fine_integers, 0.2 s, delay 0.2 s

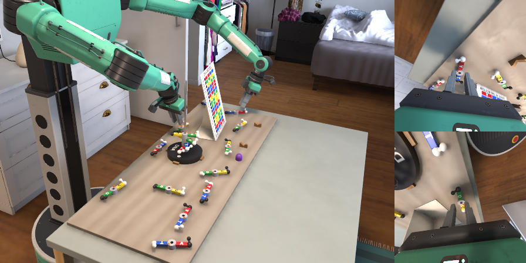R 410 138 72, 7 37 -93, -98 18 0, 21. L 596 448 64, -32 -19 -93, 51 -86 0, 21. Base. Camera 1040 -1094 770, -35 81 -48, 91 41 3
41013,13816,7165,-18140,21646,3474,2124,59558,44758,6445,28836,7996,-5589,2063,0,0,0

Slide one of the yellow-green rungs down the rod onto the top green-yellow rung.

41052,13972,6479,-18283,21584,3498,2124,59548,44731,6473,28840,8002,-5590,2063,0,1,-2
